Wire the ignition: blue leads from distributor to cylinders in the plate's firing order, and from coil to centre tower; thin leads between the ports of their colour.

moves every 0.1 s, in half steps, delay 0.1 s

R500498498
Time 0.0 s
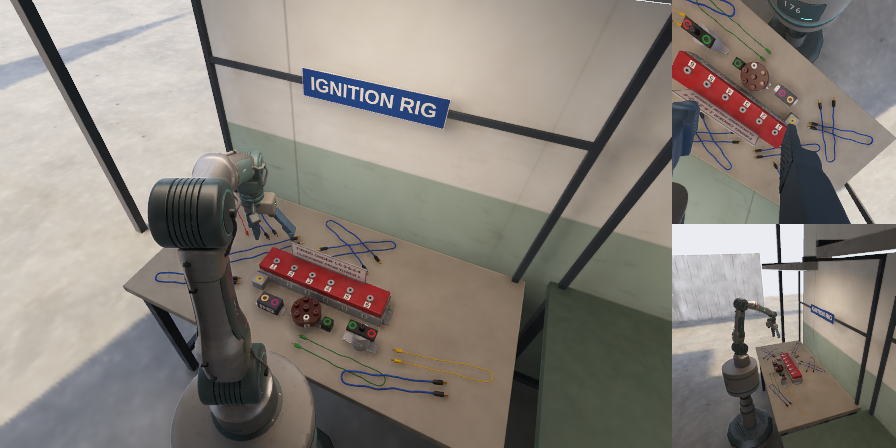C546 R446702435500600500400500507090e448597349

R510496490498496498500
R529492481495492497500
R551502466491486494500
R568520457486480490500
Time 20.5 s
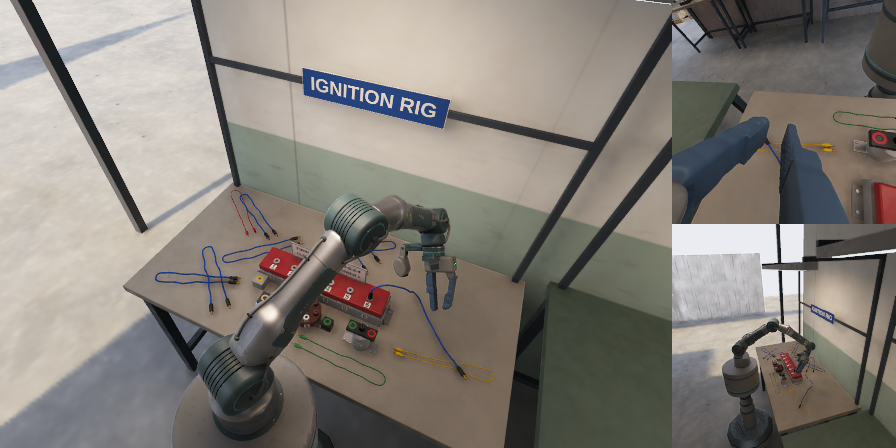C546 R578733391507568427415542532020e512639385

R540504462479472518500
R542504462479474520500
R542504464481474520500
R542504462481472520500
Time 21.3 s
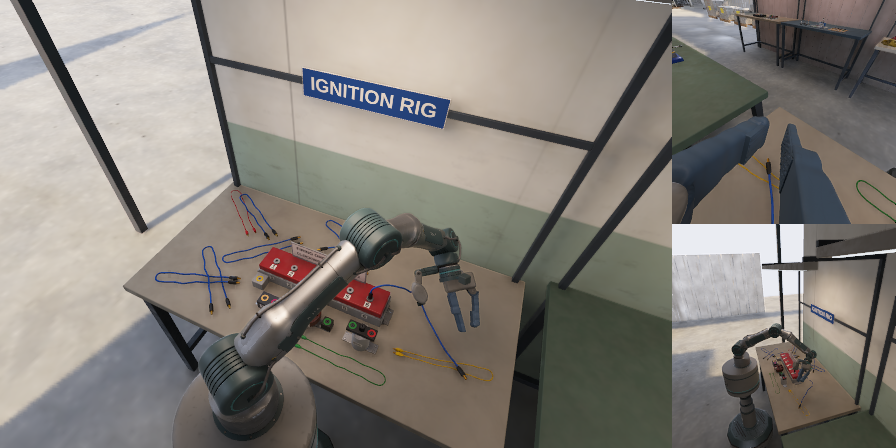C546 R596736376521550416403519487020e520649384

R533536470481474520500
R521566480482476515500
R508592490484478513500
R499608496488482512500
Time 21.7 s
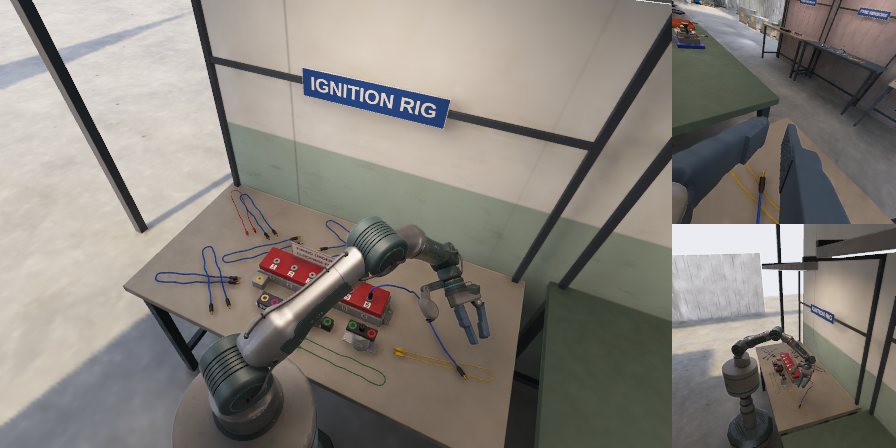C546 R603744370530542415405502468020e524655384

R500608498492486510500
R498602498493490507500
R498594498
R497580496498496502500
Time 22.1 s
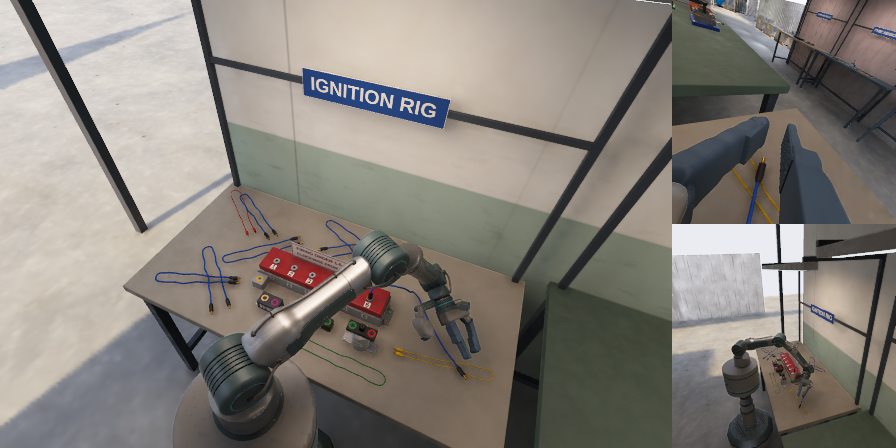C546 R604767370536538415409492458020e528672388

R497562496
R498534498
hold
hold
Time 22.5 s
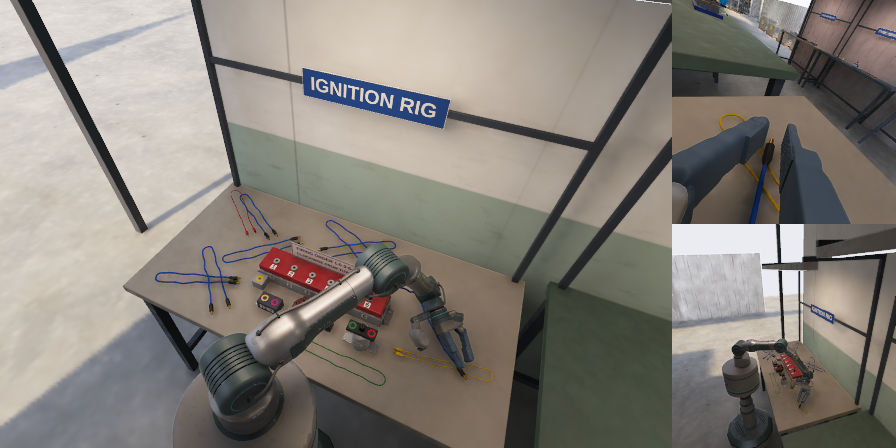C546 R603780370537537415410491457020e530683389

hold
hold
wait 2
R497496496
hold
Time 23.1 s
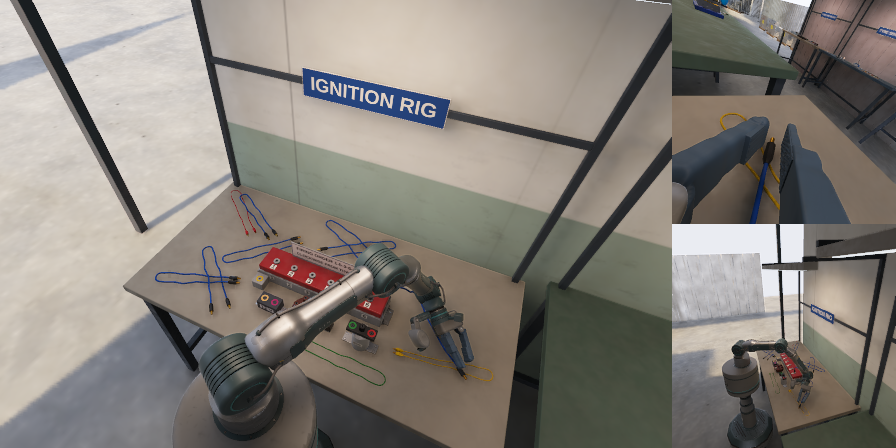C546 R604780370537538415410491457020e530683389

R498496498
hold
R498500498
R499520492502502498500
R499540486502504498500
R498544488
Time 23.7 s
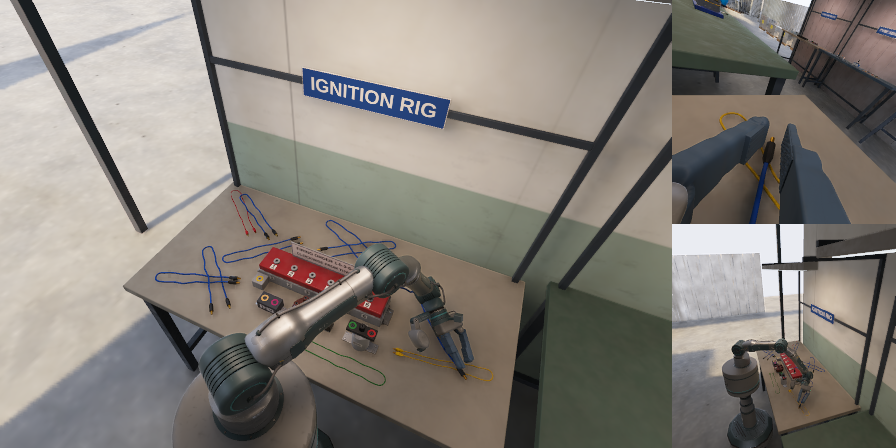C546 R604782369537538415410492457020e530684389

R497532494
R496520499
R498514498
R498508498
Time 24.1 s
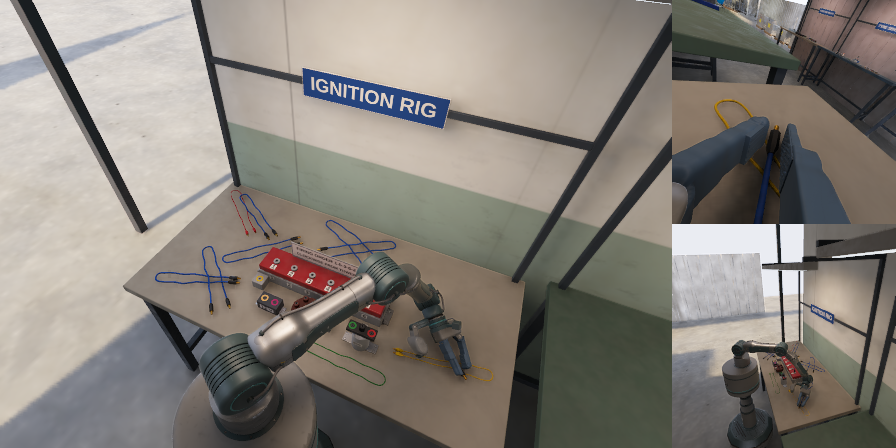C546 R604790368536538415409492459020e531692389

hold
hold
R498502498500500502480
hold
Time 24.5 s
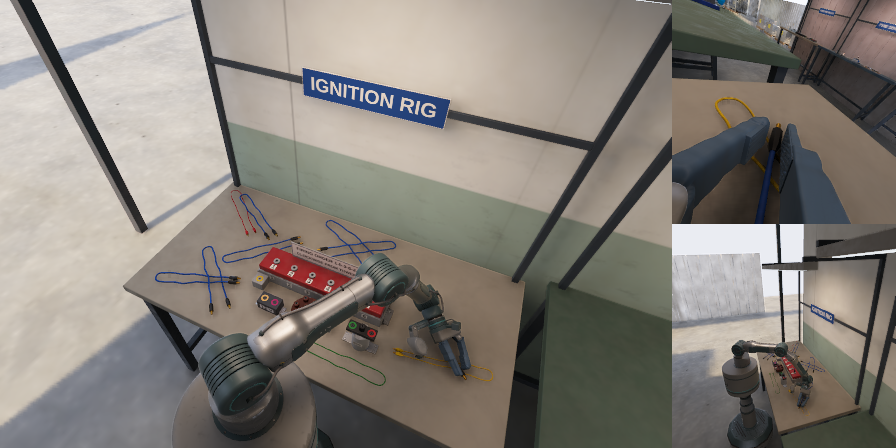C546 R604790368536538415409493458020e531693389

hold
hold
hold
hold
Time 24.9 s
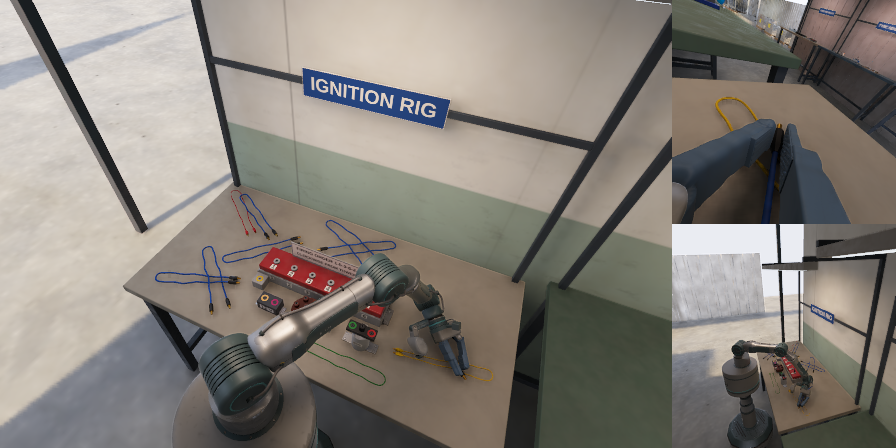C546 R604790368536538415409492458012e531693389

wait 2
R497482496
R497462496
R498446498
R496450499
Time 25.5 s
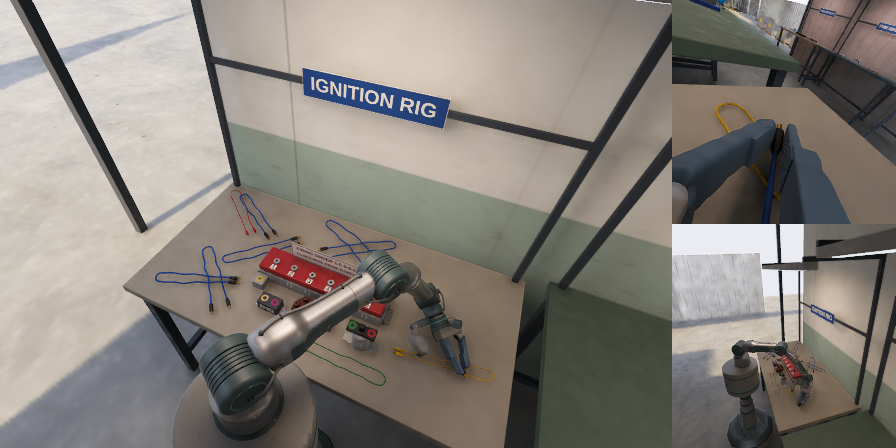C546 R604786368536538415410492458012e531689389

R498468498
R498486498
hold
hold
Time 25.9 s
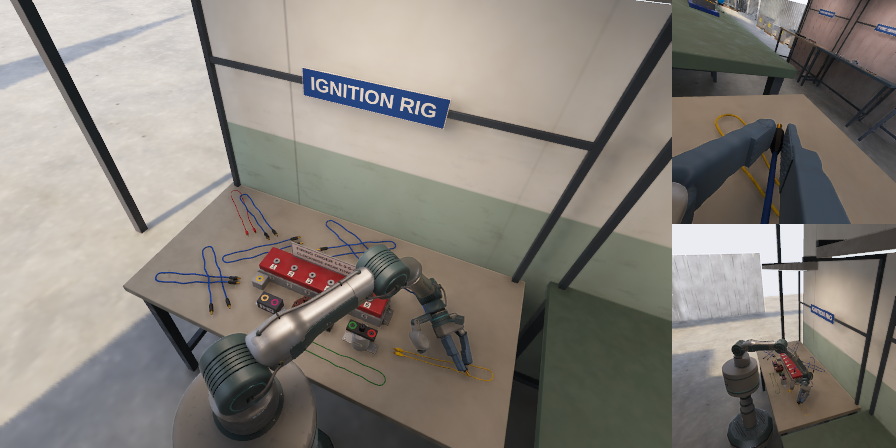C546 R604781368536538415409492458012e530683388

R498474498
R498448498502502498500
R498420498506504497500
R498408498507508495500
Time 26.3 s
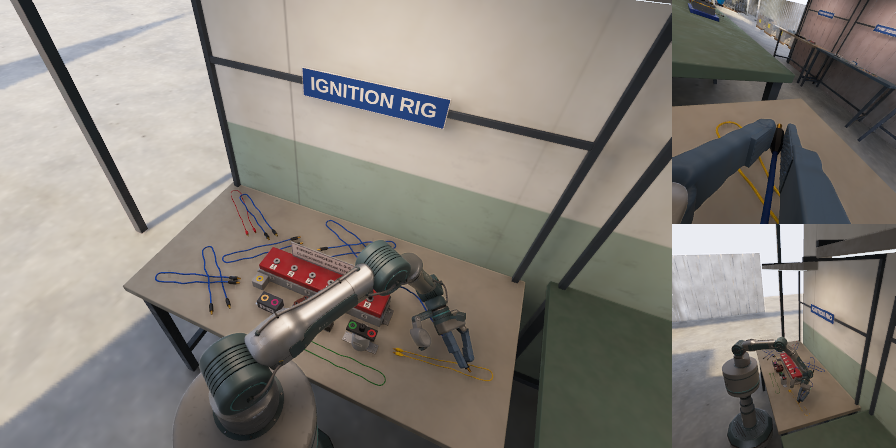C546 R604775368536538415409493459012e530679388

R498396498511514492500
R496392499517518491500
R496386499520520488500
R490390502520522486500
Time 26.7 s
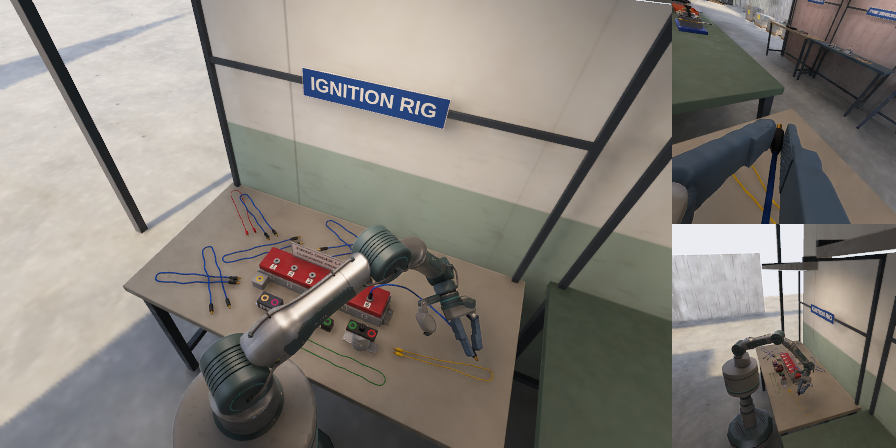C546 R603754368530545416406502467012e527662384

R470412512522524486500
R447436524524524486500
R425462534524524486500
R412478540524526486500
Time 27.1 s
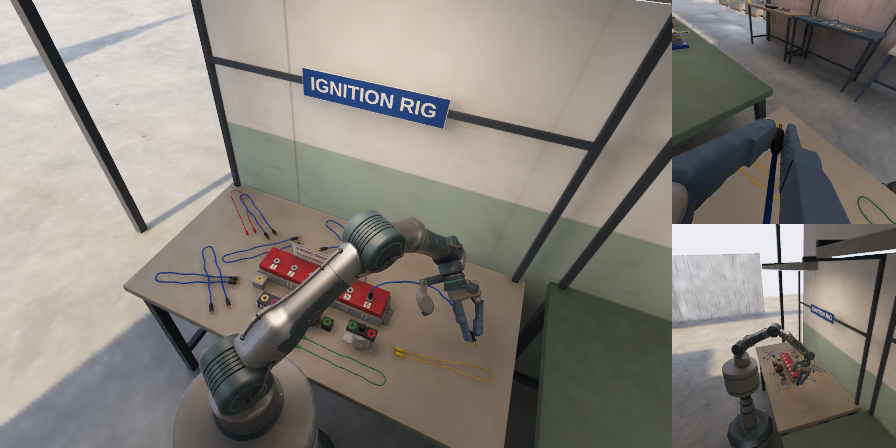C546 R596737372522556420403516484012e520646380

R406488543526526485500
R406490541526526485500
R404490542526526485500
R404490544526526485500
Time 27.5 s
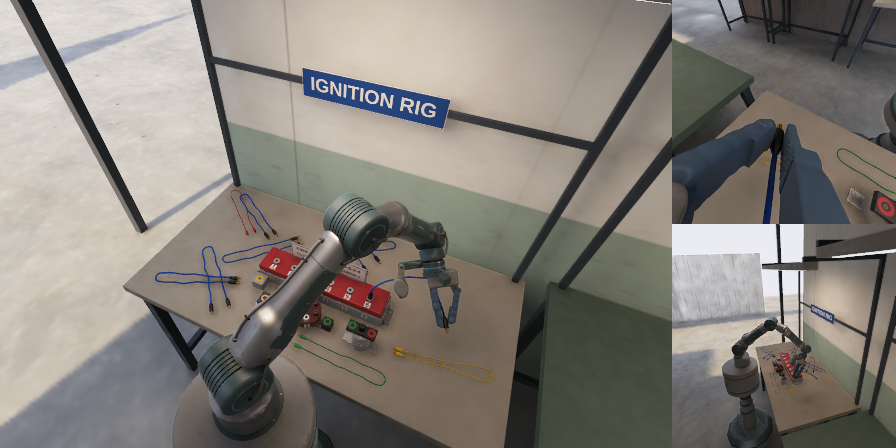C546 R577735381515567427404528505012e511634380

R404490544526528485500
R406490543526526487500
R406490543526526487500
R406490543526526485500
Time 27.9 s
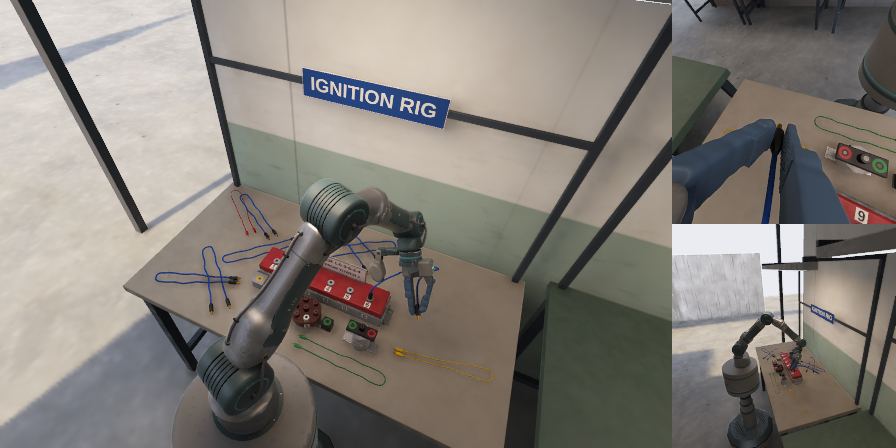C546 R558733390511578438411535528012e500624379

R406490543526526485500
R407490545526526485500
R406488543528526485500
R406488543528526485500
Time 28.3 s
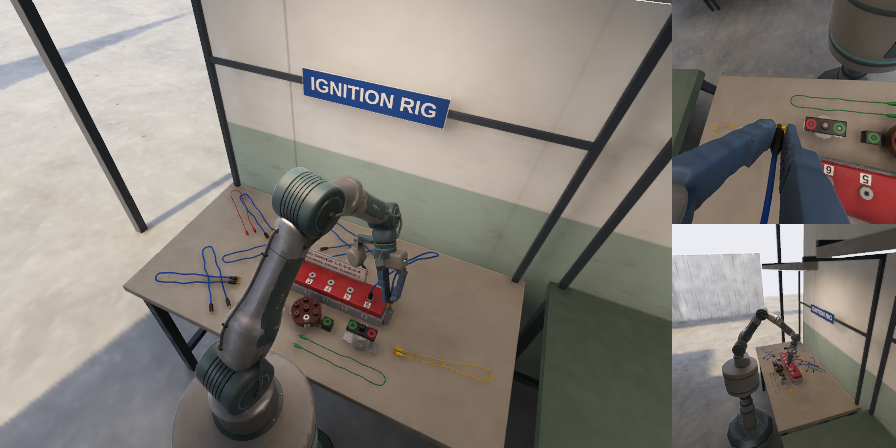C546 R539731399510587451422538550012e488615376

R406488543526524487500
R408490545526524487500
R408490545526526485500
R408488543526526485500
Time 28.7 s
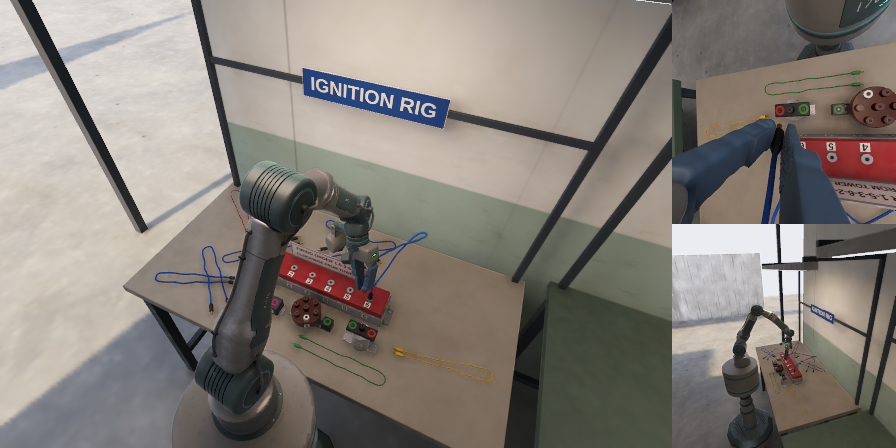C546 R521729409513593466437534570012e475608371

R406486543526524485500
R408486543526524485500
R408488543526526485500
R408488543526526487500
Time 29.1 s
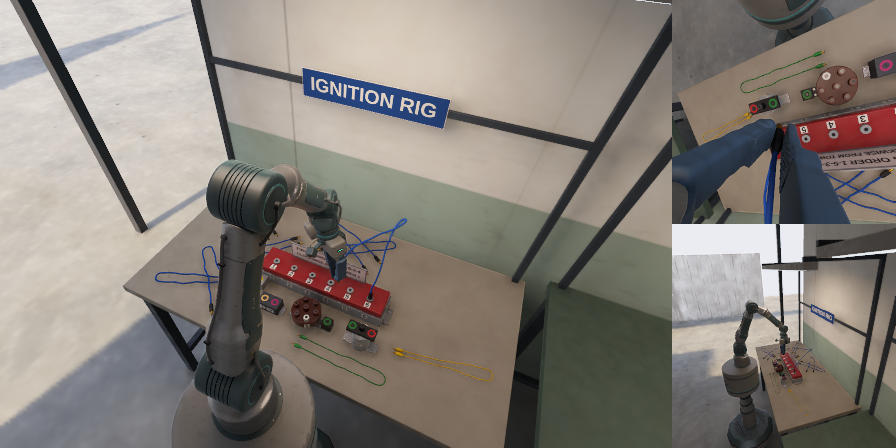C546 R502727418519596480454527585012e464603366

R408488543526524487500
R412490542526524485500
R420506539526524485500
R433530532526524485500
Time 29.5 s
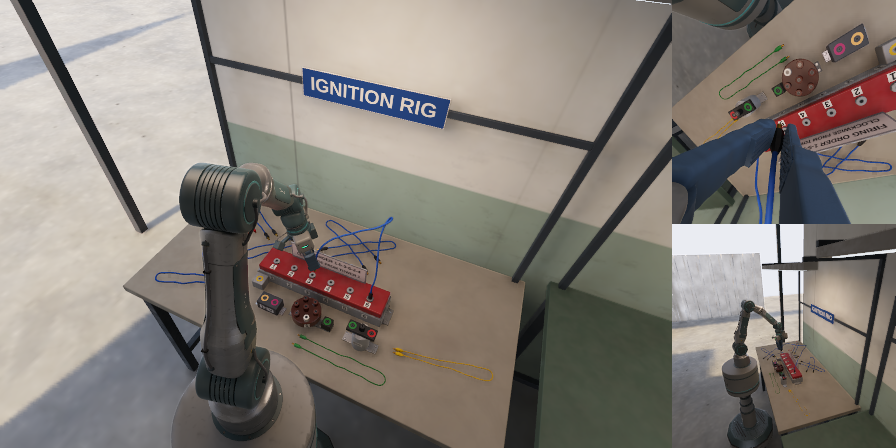C546 R484725427527596493473514595012e455600362

R457564520522520488500
R481592509519518491500
R498606502515514493500
R502606500513510494500
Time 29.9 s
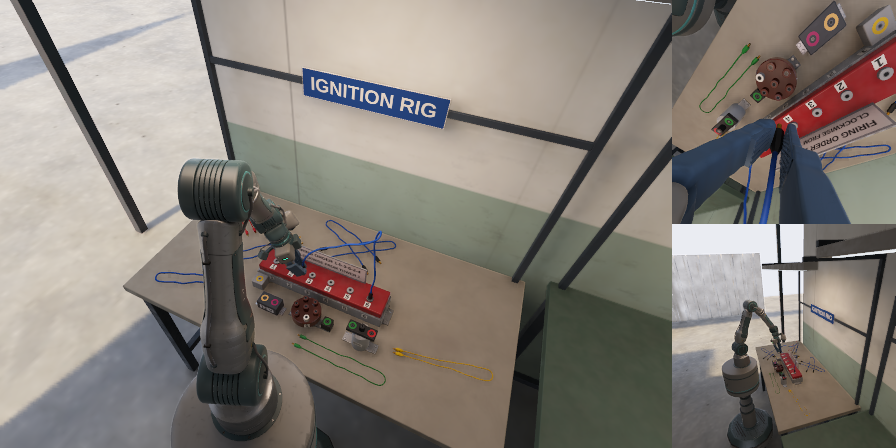C546 R476740431535594503488501599012e450603370

R501594496507506495500
R499580494504504497500
R499564496
R500550498
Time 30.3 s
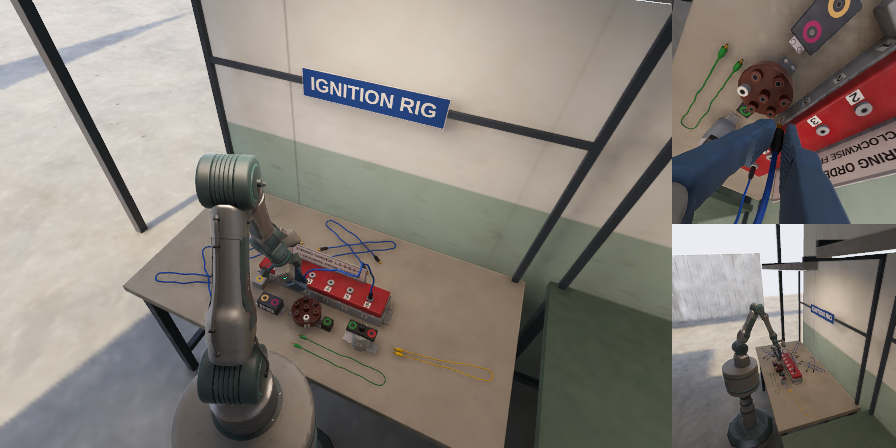C546 R476759431538592505492498600012e450612387

R500528498
hold
hold
hold
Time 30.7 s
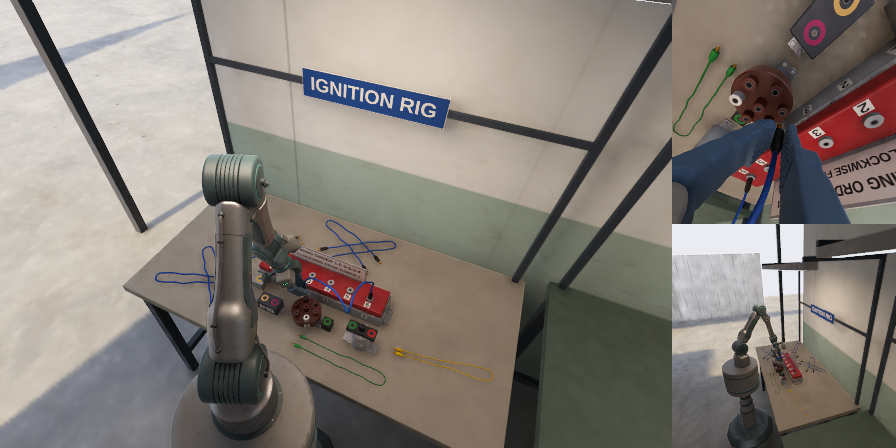C546 R476765431538592506492497600012e450617393

hold
hold
R502498500
hold
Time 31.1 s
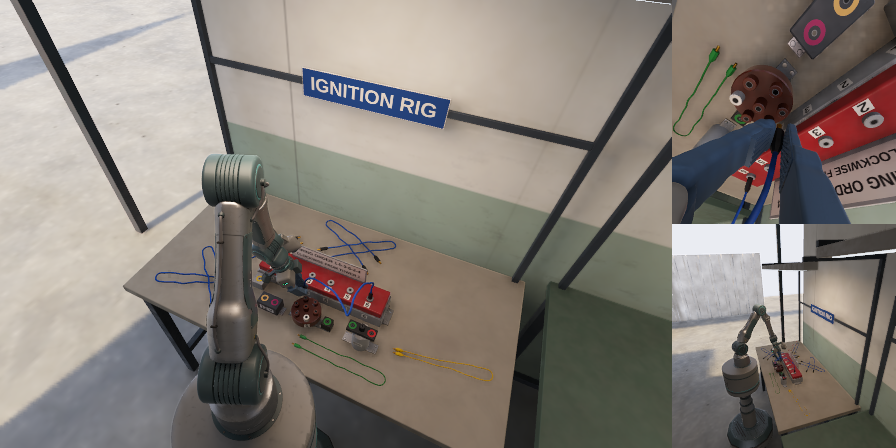C546 R476765431538592506492497600012e450617393

hold
hold
hold
hold
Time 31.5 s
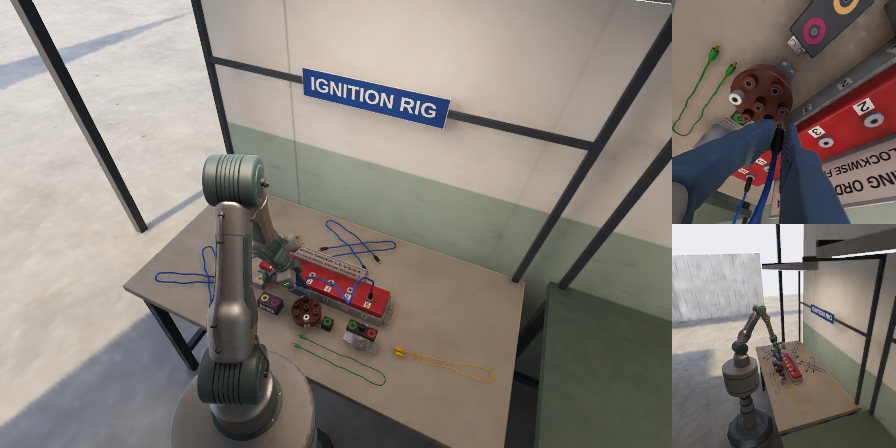C546 R477765431538592505492497600012e451617393

hold
R497516496502500498500
R493532497501498496500
R493532497501498496500
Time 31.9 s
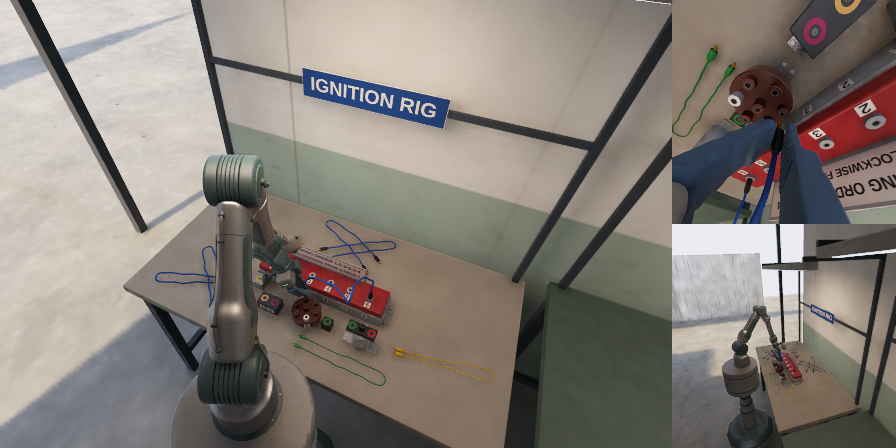C546 R476767431538592506492497600012e450617394

R496518499
R499508496
R502506498
R502504500
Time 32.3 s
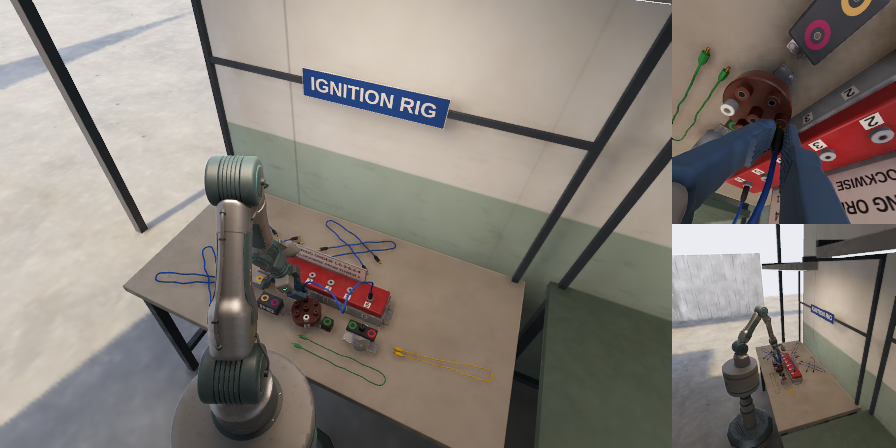C546 R476771431540592507491496600012e449621398

R500504500
hold
R499500496
hold
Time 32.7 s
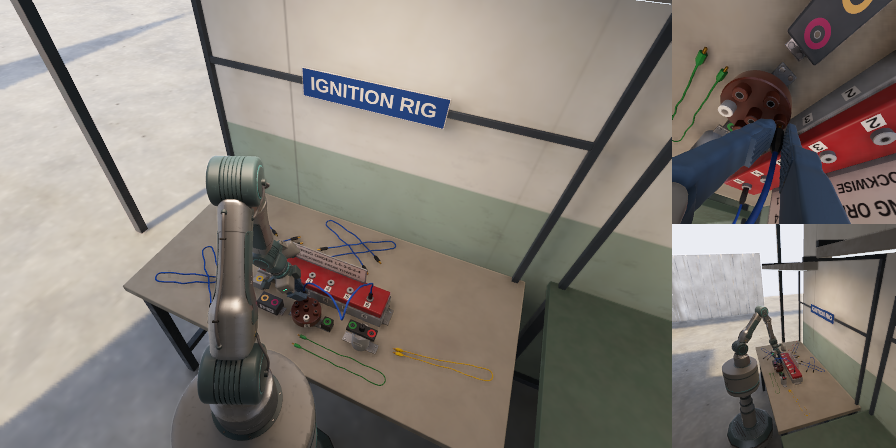C546 R476772431540591507492496600012e449622399

R501502496
hold
hold
hold
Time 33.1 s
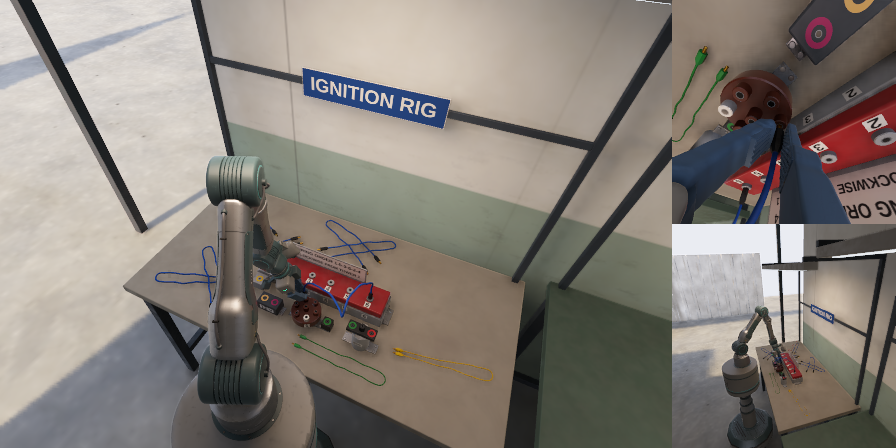C546 R476772431540591507491496600012e449622399

hold
R500506498
R500512498
R500518498
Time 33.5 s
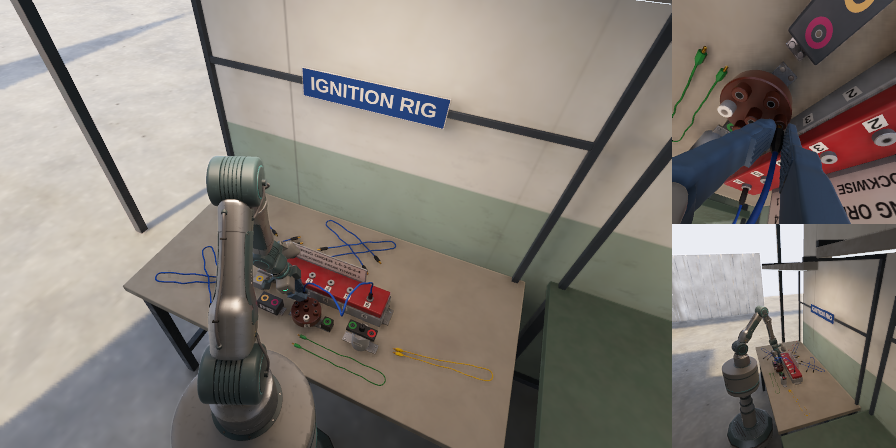C546 R476773431540591507491496600012e449622400

R502518498
R502520498
R502524498
R501524496
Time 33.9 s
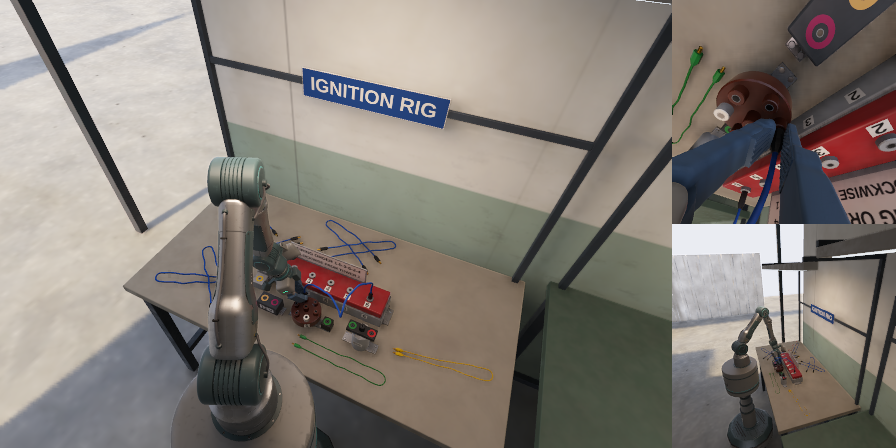C546 R476775431541591507491496600012e449624402

R499516496
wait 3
R499510496
R500504498
R500500498
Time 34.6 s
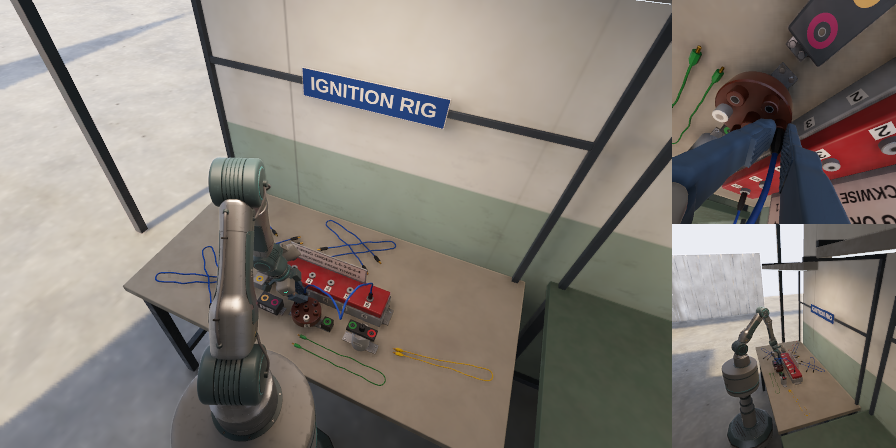C546 R477775431541591507491497600012e449625402

R500494498
hold
hold
R500496498
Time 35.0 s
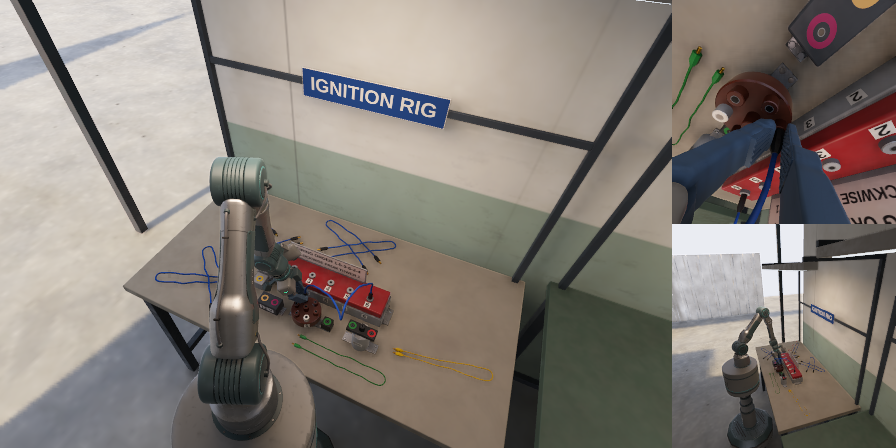C546 R477775431540592506492497600012e450625402

R500498498500500500510
R500498498500500500507
hold
hold
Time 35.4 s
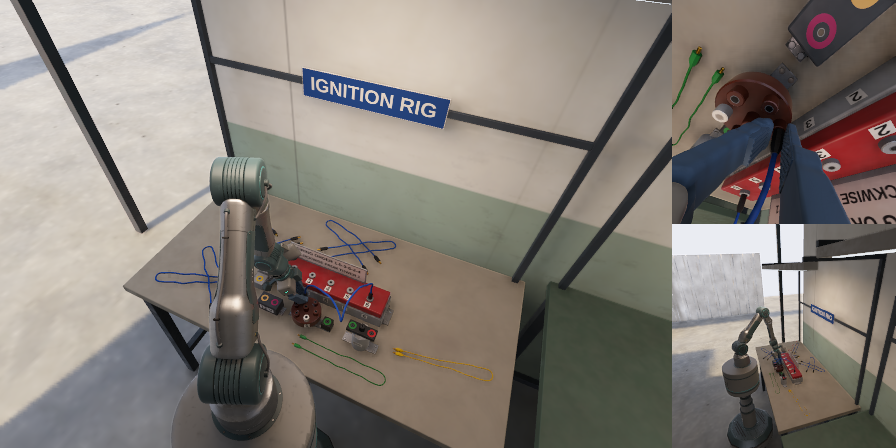C546 R477775431539592506492497600022e450625402

hold
R500490498
R498480500
R496468499
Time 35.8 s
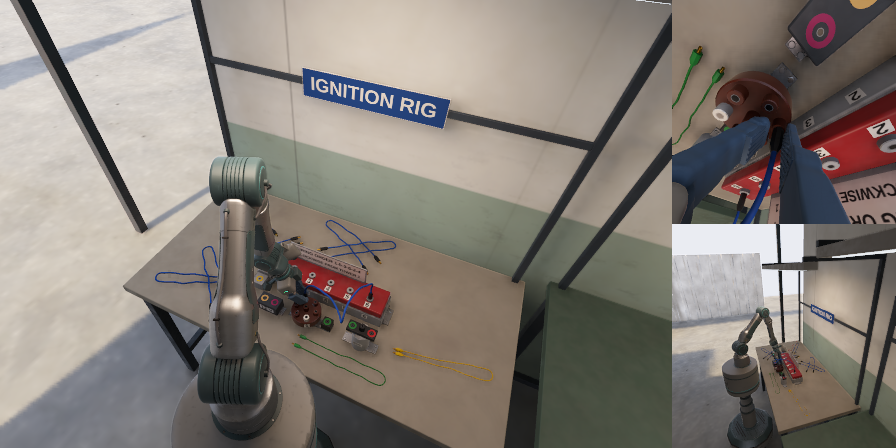C546 R476774432540592506491497600019e450624402

R493458497
R496442499
R498428498500502502500
R500412498497504507500
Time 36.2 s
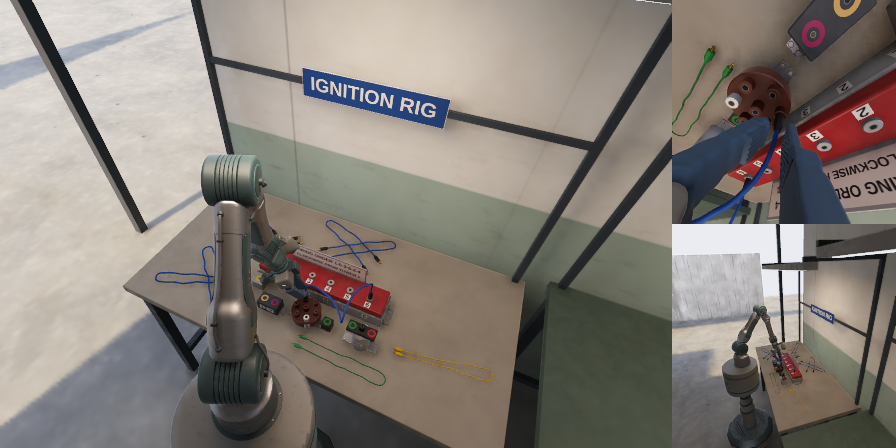C546 R475764432539592507492496600019e449618395

R500402498492506512500
R501402504487508521500
R502414514487508527503
R507450541488506533500
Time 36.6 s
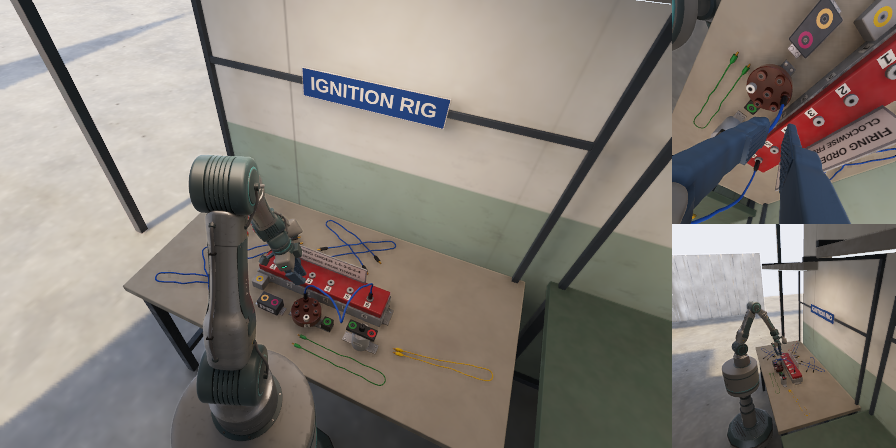C546 R475745432530596500496502600019e451607379

R514488567488502535500
R520514586490502536500
R520520590495500538500
R520520588498498537500
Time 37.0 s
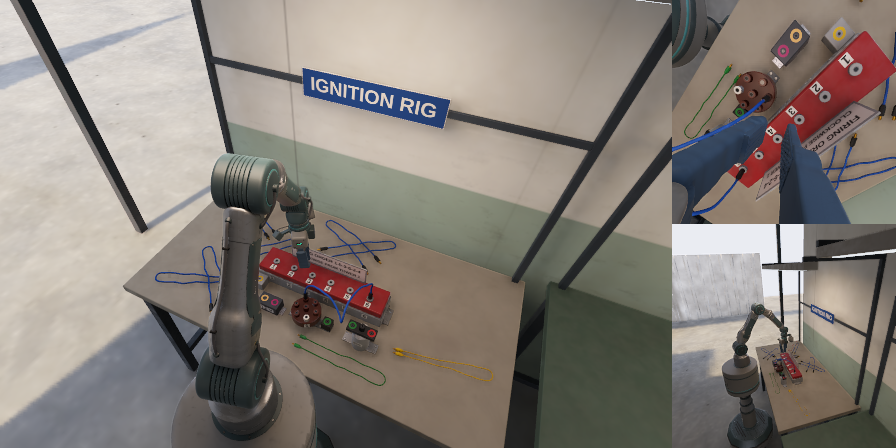C546 R478743447505599491497509600022e459611384

R520518588502498536500
R520518590505496538500
R520520590507496537500
R520520590511496537500
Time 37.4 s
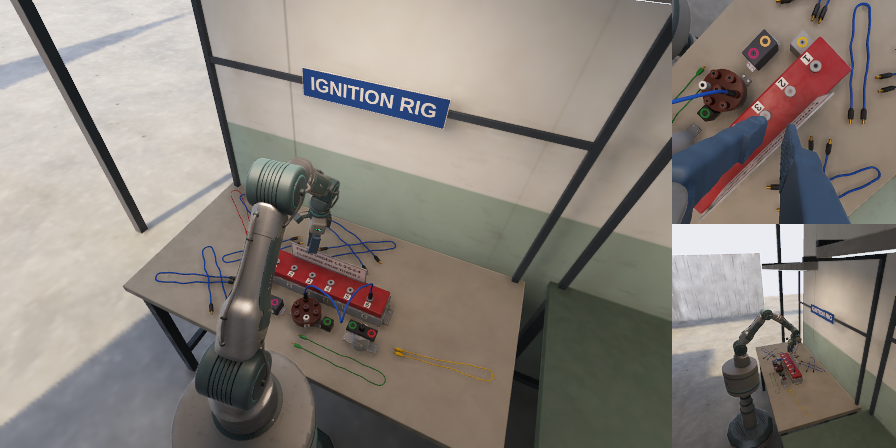C546 R483747465479597491492507599022e470624398

R520518590512494534500
R520518590514494534500
R518520590516494534500
R518526588518494531500
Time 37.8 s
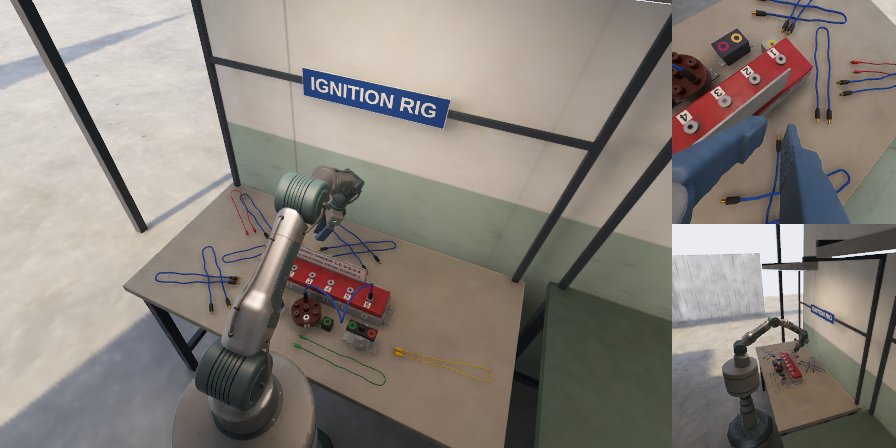C546 R487751485455590497488497599022e482643409

R516536578519494529500
R508562554519496525500
R501586526518496519500
R495596507512498512500
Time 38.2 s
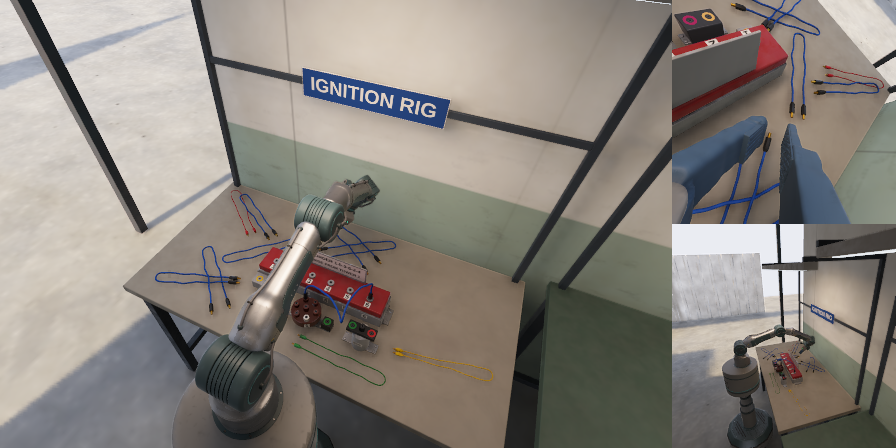C546 R490761499439579505485482597022e491667417

R496590499505500507500
R497576496
R499560496
R497534496
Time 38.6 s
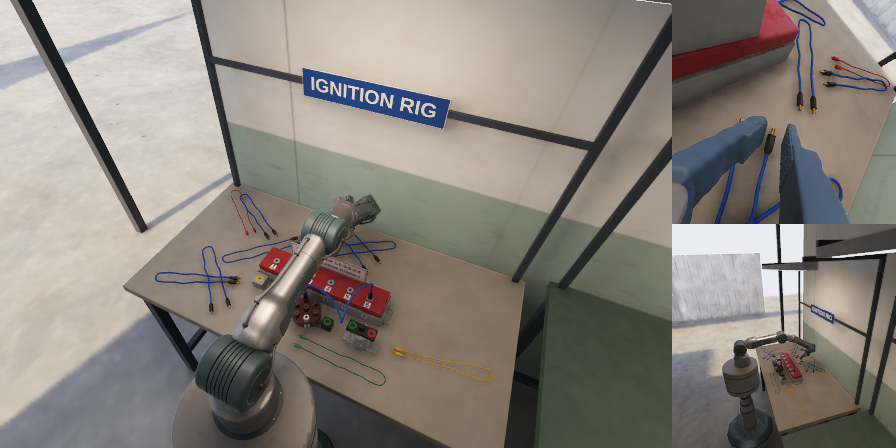C546 R490779500435575507485478596022e494683420

hold
R498496498502500498500
hold
hold
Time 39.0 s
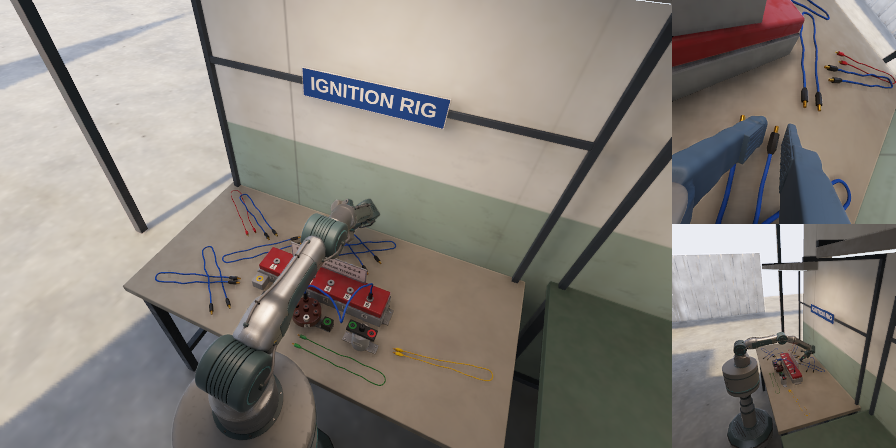C546 R490781500435576508485477596022e494686420

hold
R497498496
R496510501
R491530508
R490542510
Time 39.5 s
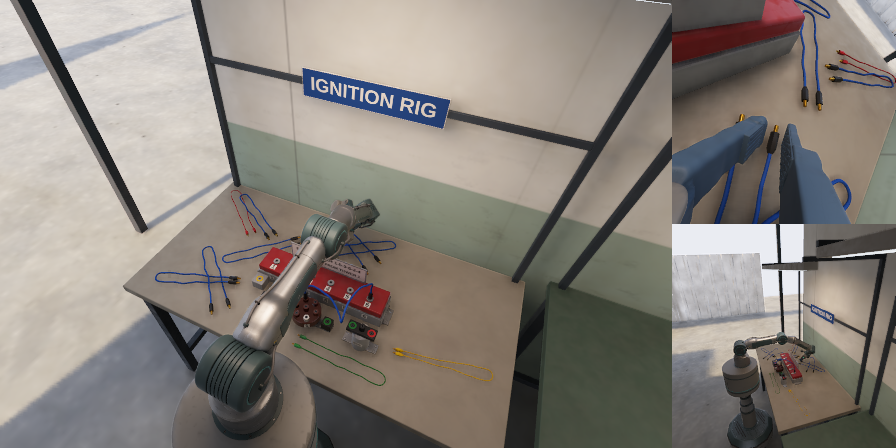C546 R490783500435576508485477596022e494687420

R491538506
R496526501500500500500
R497518496
R497512496
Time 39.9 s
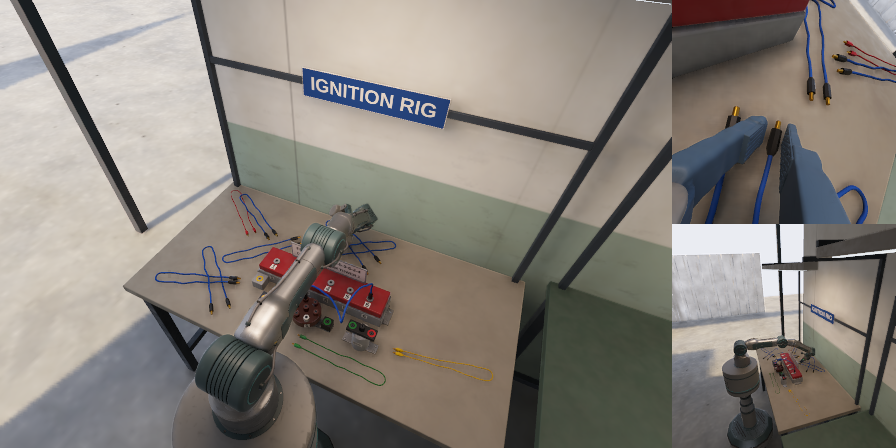C546 R489791502435576507485478596022e493697421

hold
hold
hold
R497502496502500500478
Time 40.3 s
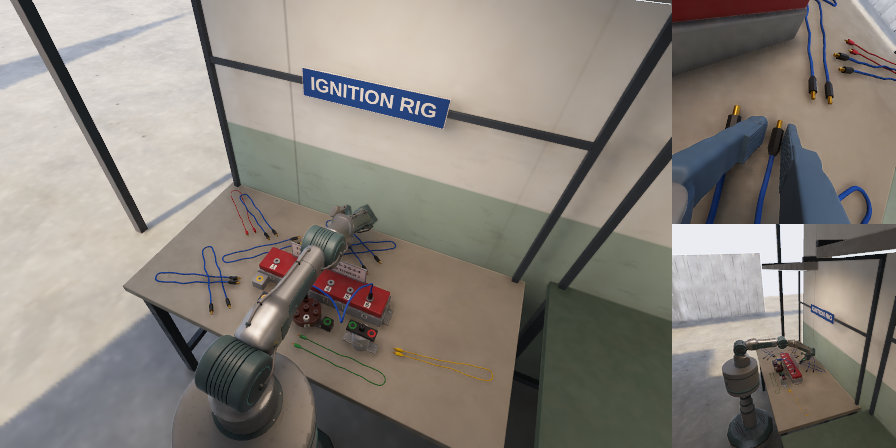C546 R489791502435576507485478596022e493699421

hold
hold
hold
hold
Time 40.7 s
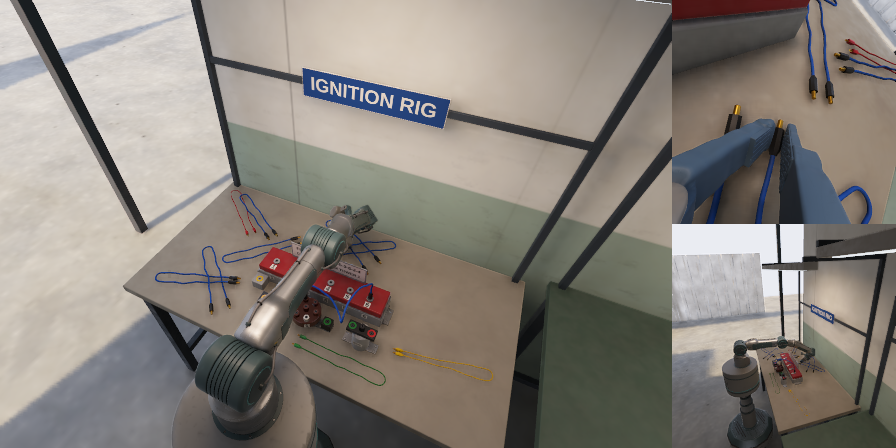C546 R489792502435576508485477596012e493698421

R498500498500500500500
hold
hold
hold
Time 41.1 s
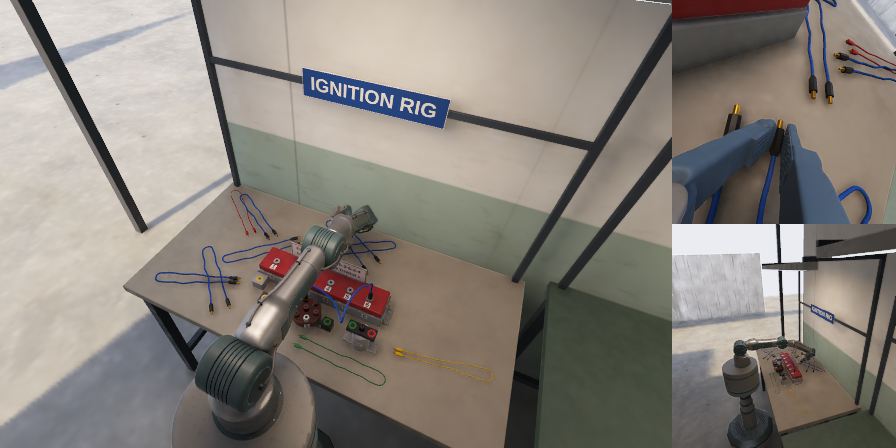C546 R489792502435576508485477596011e493699421

R501476496
R508450497502500498500
R526422495503498493500
R542412495503496491500
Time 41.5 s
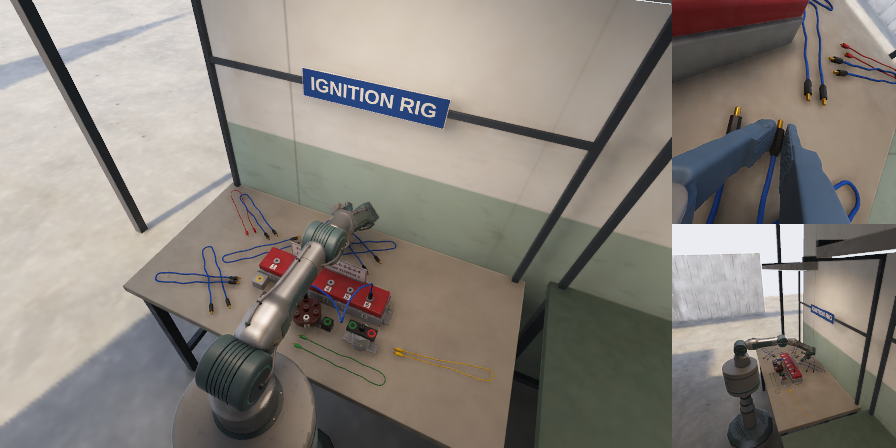C546 R490786502436576508485477596011e494694421

R560408493504494487500
R568410494505494485500
R570412494505494485500
R572412491503494485500
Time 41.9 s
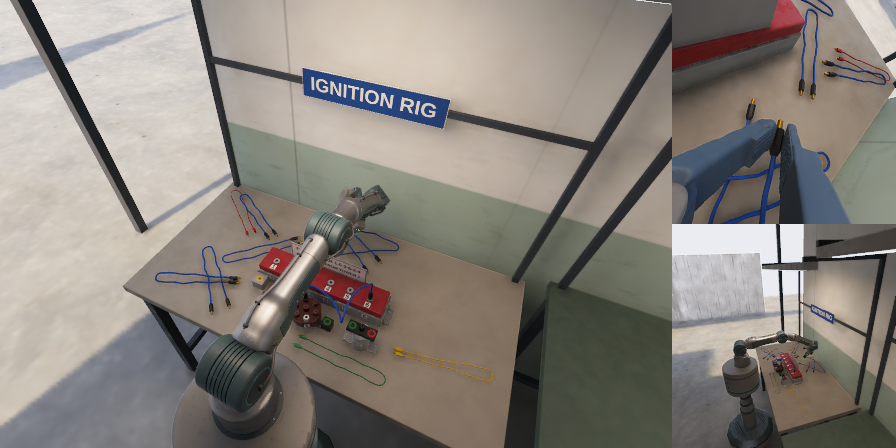C546 R503768501443582509479475595011e497681418

R571414489503494483500
R572416485503496483500
R572420473501496484500
R572426461501496482500
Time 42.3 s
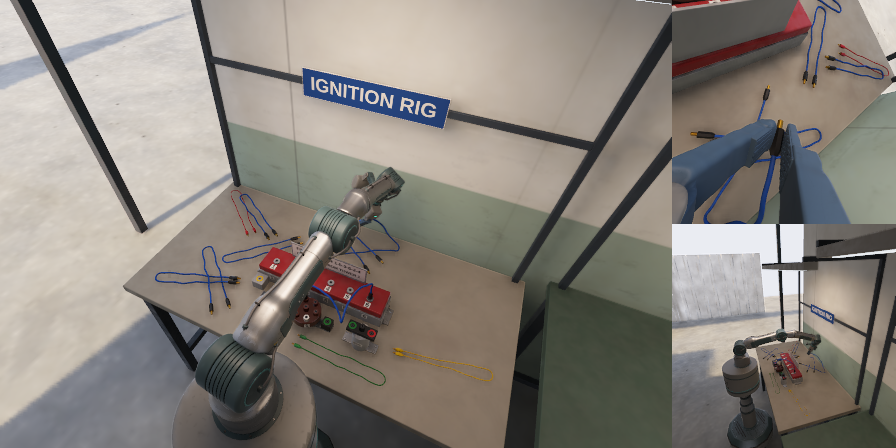C546 R519751499452587509473476593011e500675415

R572430450501498482500
R573432444501498482500
R575434442499498482500
R573434442499498482500
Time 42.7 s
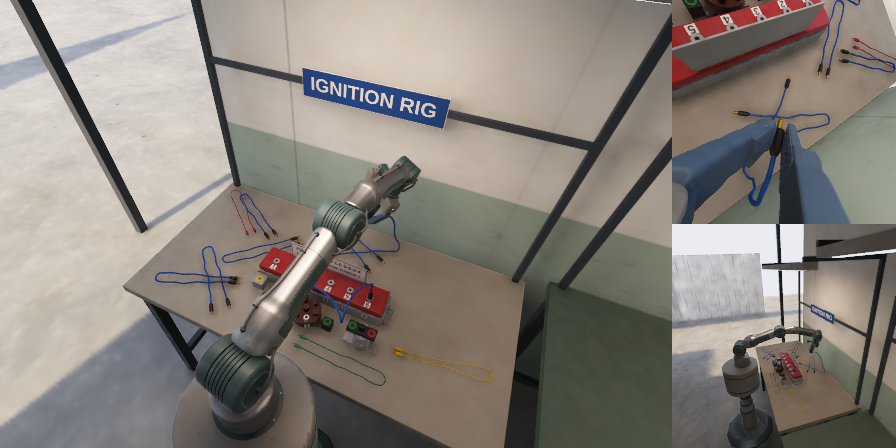C546 R535737489463592509469479593011e503662408

R573434442499498482500
R573434442497498482500
R573434442497500482500
R573434442497500482500
